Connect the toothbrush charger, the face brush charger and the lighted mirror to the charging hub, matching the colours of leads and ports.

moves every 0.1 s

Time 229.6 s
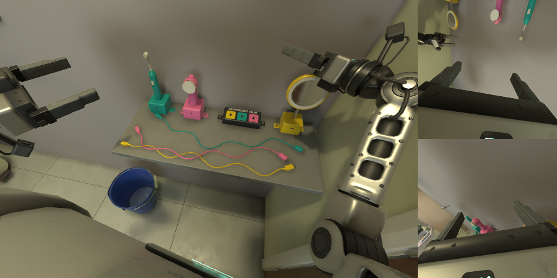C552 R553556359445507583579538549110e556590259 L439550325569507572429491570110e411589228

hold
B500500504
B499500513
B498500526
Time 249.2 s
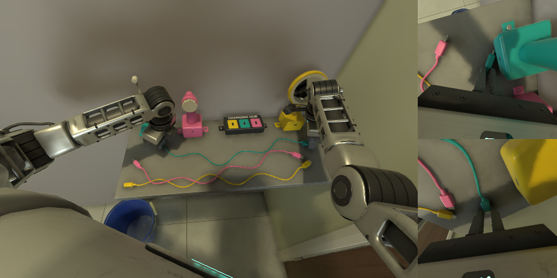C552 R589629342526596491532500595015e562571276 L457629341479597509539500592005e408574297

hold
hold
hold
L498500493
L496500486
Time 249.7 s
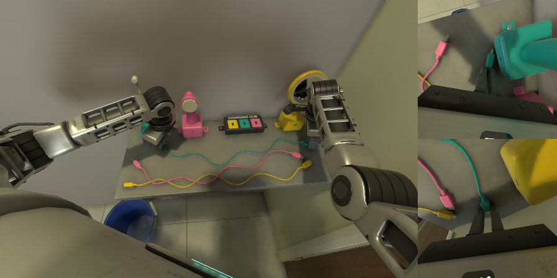C552 R589629342526596491532500595015e562571276 L456629340479597509538500592006e407574296

L495500484
L495500486499500500521
L497500492
hold
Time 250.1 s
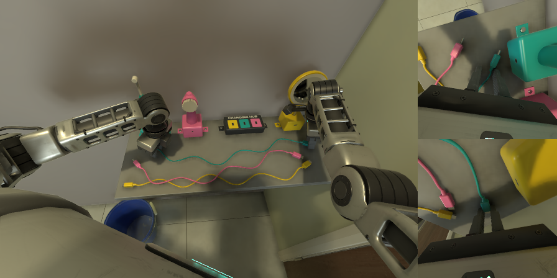C552 R589629342526596491532500595015e562571276 L454629335479597509539500592027e404573293

L500500500
L499500501
L493499503502500504500
L487497506504500507500
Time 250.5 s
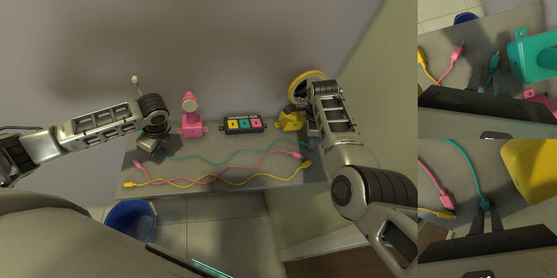C552 R589629342526596491532500595015e562571276 L453629335476596511539500592027e404573293

L486497506503500508500
L489498505502500506500
L494499503501500503500
hold
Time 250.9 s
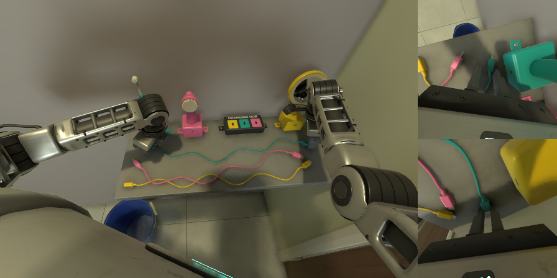C552 R589629342526596491532500595015e562571276 L449628337469594513539500592027e403572294

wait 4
L501501500
hold
hold
hold
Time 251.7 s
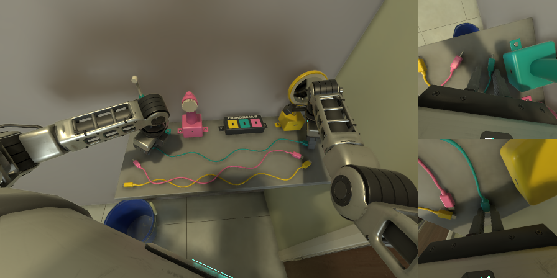C552 R589629342526596491532500595015e562571276 L449628337469594513539500592027e403573294

L496500504502496505497e504499504
L492501507503492508497
L492502507503493507500
L495504504502496505500
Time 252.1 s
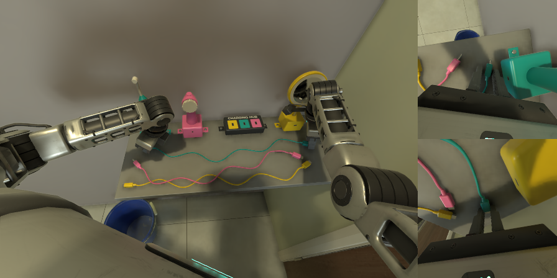C552 R589629342526596491532500595015e562571276 L446629339460591513531500595024e406573296

hold
L498502502
L498502502500500500476
hold
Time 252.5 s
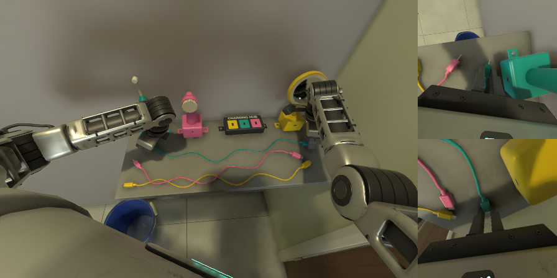C552 R589629343526596491532500595015e562571277 L446629340458590513530500595012e407574296

hold
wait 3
R500488500 L501491497500506500500
R500475501501500500500 L503481494500513500500
R495472501507499502500 L502479492500517500500
